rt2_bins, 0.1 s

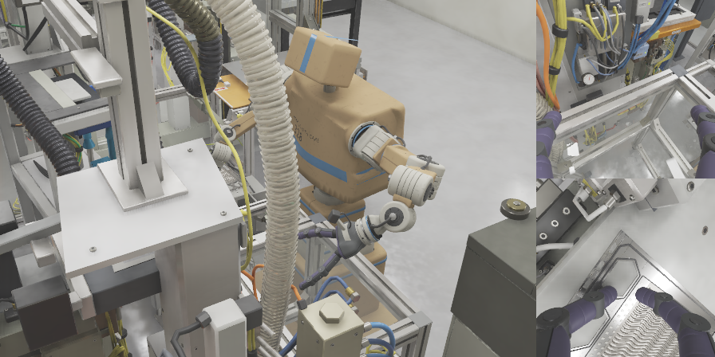R 315 -456 22, 29 -31 -91, 62 -66 42, 18, tips 0 -17 146, 0 18 147. L 479 555 524, 68 -46 -57, -49 -86 12, 126, tips 0 75 146, 0 -74 147. Camera 1062 1417 1434, -41 -72 -56, -87 49 1

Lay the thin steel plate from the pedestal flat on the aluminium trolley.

0 118 136 128 128 128 128 212 128 127 128 128 128 128 128 128 128 128 128 128 0 128 128 128 128 128 128
